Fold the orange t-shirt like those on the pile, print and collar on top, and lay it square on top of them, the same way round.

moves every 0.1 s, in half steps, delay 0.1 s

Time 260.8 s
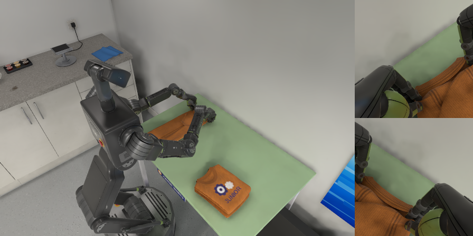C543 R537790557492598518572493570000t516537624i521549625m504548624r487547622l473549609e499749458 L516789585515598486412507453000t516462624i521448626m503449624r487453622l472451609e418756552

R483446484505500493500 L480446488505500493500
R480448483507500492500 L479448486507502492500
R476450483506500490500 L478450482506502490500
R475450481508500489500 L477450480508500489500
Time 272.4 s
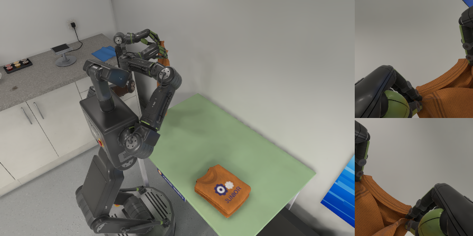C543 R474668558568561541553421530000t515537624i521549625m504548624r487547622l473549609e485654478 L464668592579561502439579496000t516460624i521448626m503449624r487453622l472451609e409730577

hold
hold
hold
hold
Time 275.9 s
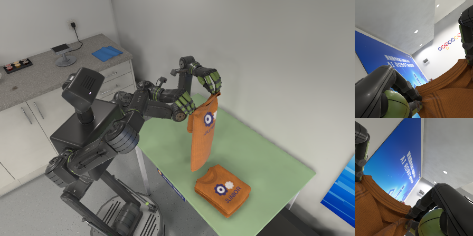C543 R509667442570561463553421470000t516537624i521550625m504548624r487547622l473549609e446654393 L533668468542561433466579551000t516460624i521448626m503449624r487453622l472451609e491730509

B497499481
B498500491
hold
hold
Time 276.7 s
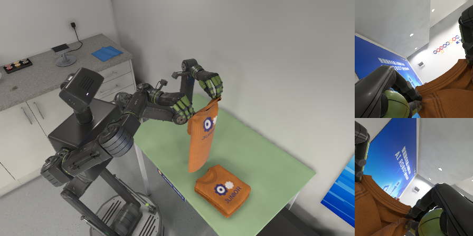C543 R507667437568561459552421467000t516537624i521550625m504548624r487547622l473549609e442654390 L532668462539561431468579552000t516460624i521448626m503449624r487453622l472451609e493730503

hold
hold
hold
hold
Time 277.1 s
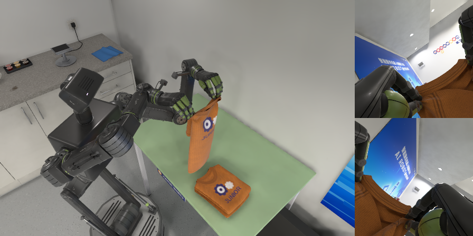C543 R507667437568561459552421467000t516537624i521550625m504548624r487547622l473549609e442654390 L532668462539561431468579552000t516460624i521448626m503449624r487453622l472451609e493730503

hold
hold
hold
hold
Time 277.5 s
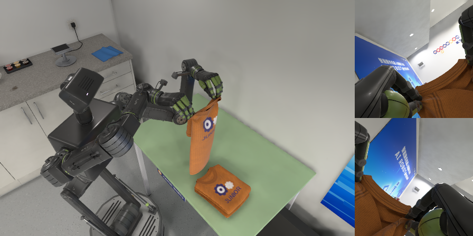C543 R507667437568561459552421467000t516537624i521550625m504548624r487547622l473549609e442654390 L532668462539561431468579552000t516460624i521448626m503449624r487453622l472451609e493730503

hold
hold
hold
hold
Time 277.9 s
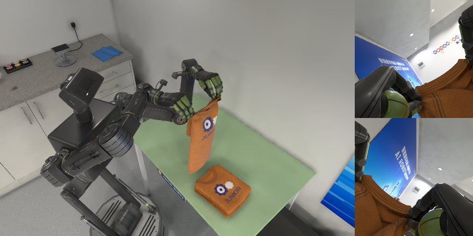C543 R507667437568561459552421467000t516537624i521550625m504548624r487547622l473549609e442654390 L532668462539561431468579552000t516460624i521448626m503449624r487453622l472451609e493730503

hold
hold
hold
hold
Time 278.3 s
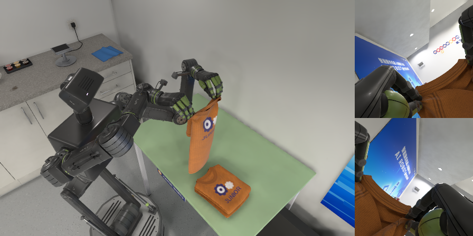C543 R507667437568561459552421467000t516537624i521550625m504548624r487547622l473549609e442654390 L532668462539561431468579552000t516460624i521448626m503449624r487453622l472451609e493730503

hold
hold
hold
hold
hold
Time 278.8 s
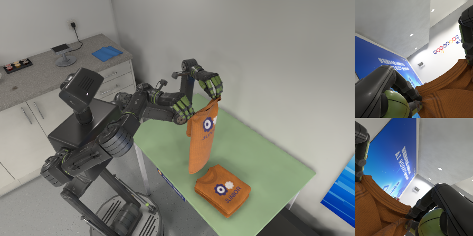C543 R507667437568561459552421467000t516537624i521550625m504548624r487547622l473549609e442654390 L532668462539561431468579552000t516460624i521448626m503449624r487453622l472451609e493730503

hold
R495504498 L495502498
R495508498e497496504 L495508498
R495514496e495492503 L495514496
R496518493501500502500e496494502 L496518493503500501500
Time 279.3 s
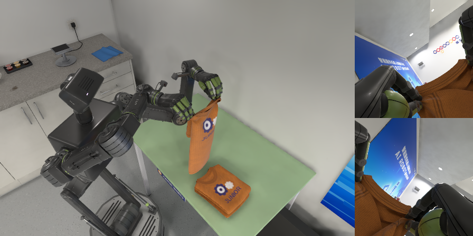C543 R507669437568561459552421467000t516537624i521550625m504548624r487547622l473549609e441654390 L532669462539561431468579552000t516460624i521448626m503449624r487453622l472451609e493731503

R499522489504502503500e496494500 L499522489
R502524486504502503500e496492500 L503524485504500503500
R511522481504500503500e498498492 L512522480504500503500
R518516478505500504500 L518516478504500503500
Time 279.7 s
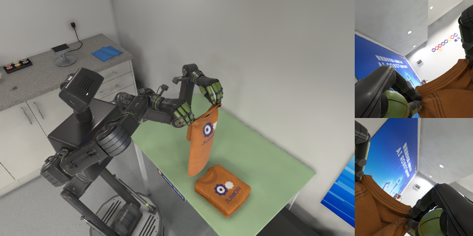C543 R508675435567563460553422466000t516537624i521550625m504548624r487547622l473549609e440652389 L533675459538563433467578554000t516460624i521448626m503449624r487453622l472451609e491735502

R519514475505500504500 L520514474505500504500
R520514474505500504500 L520512474506500504500
R520512474505500504500 L520510474506500504500
R520510474505500504500 L520508474505500504500
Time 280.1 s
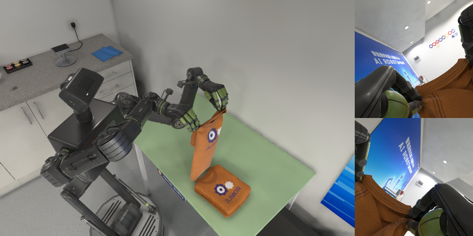C543 R513679429564567462556426463000t516537624i521550625m504548624r487547622l473549609e441654385 L538679454536567435465574557000t516460624i521448626m503449624r487453622l472451609e491735500

R520508474505500504500e510522479 L520508474504500503500
R519508472506500504500e510522479 L520510474504500503500
R519510472506500504500e506516481 L520510474505500504500
R520510474505500504500 L520510474505500504500
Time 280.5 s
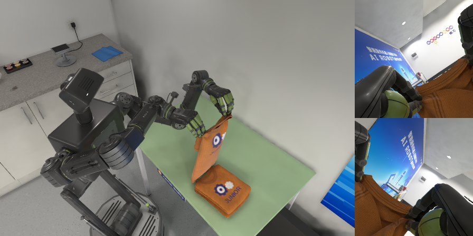C543 R518681424562570465558429460000t516537624i521550625m504548624r487547622l473549609e443658380 L544681448534570437462571559000t516460624i521448626m503449624r487453622l472451609e492734498

R519512475505500504500 L519510475505500504500
R519514475506500504500 L519512475507498505500
R519516475506500504500 L520514477507498505500
R520516477505500506500 L519516475505500506500
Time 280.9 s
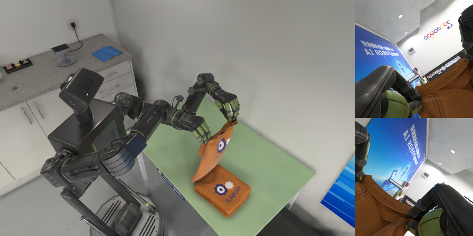C543 R524685418559574468561433457000t516537624i521550625m504548624r487547622l473549609e444661376 L549685443531574441459567562000t516460624i521448626m503449624r487453622l472451609e493732496

R518518478505500506500 L518518478505500506500
R517518476507500505500 L518518478507500505500
R517518476507500505500 L516518478507500505500
R516520478508500507500 L516520478507500505500
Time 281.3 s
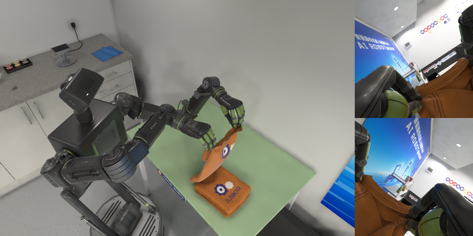C543 R528689414556578471564438454000t516538624i521550626m504548624r487547622l473549609e445665373 L554690438527578444456562565000t516460624i521448626m503449624r487453622l472451609e494730493

R516520478507500505500e511534486 L518520478507500505500
R516520478507500505500 L518520478505500506500
R518520478505500506500 L516520478505500506500
R516520478505500506500 L516520478507500505500
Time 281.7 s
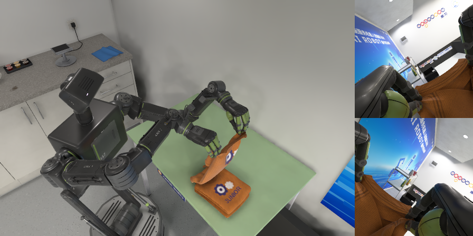C543 R533695409552582476567444451000t516538624i521550626m504548624r487547622l473549609e446670369 L558695434523582448453556568000t516460624i521448626m503449624r487453622l472451609e495728491

R516520478507500505500 L516520478506498504500
R516520478507500505500 L516520478505500504500
R515522477507500505500 L516518478505500506500
R515520477507500505500 L516520478507500505500
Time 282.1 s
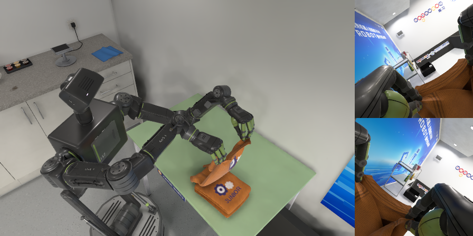C543 R537700405547586480569449449000t516538624i521550626m504548624r487547622l473549609e447674367 L563700429519585452451551571000t516460624i521448626m503449624r487453622l472451609e495727488

R516520478505500504500 L516522478507500505500
R517522480505500504500 L516520478505500504500
R517522480507500505500 L516520478505498504500
R514522479507500505500 L514522479506498504500
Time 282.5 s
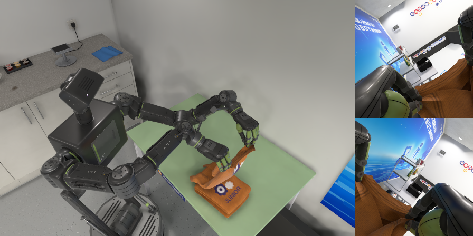C543 R542706400544588483571455447000t516538624i521550626m504548624r487547622l473549609e448678366 L567706425515588456449546573000t516460624i521448626m503449624r487453622l472451609e496724485

R514522479505500504500 L514522479506500504500
R514524479505500504500 L515524481505500504500
R515524481505500504500 L515524481505500504500
R515524481505500504500e502510504 L512524480505500504500
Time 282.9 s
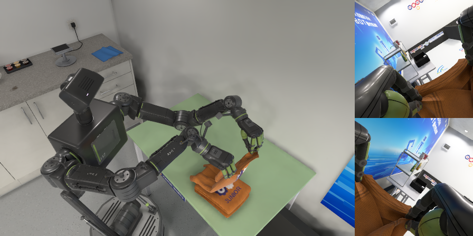C543 R546711396540591487573460445000t516538624i521550626m504548624r487547622l473549609e448682365 L571712421512591459447541574000t516460624i521448626m503449624r487453622l472451609e497721482

R513524482506500504500 L512524480505500504500
R512522480505500502500 L513524482505500504500
R512524483504500503500 L512522483505500502500
R512524483504500503500 L510522484505500502500
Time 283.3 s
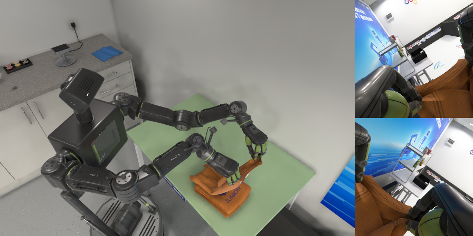C543 R549717392537592491574464444000t516538624i521550626m504548624r487547622l473549609e449685365 L575718417509592463446536576000t516460624i521448626m503449624r487453622l472451609e497718479

R509520487504500503500 L509518487504500503500
R505516488504500503500 L506516490
R503512492 L503512492501500502500
R501508493 L501508493
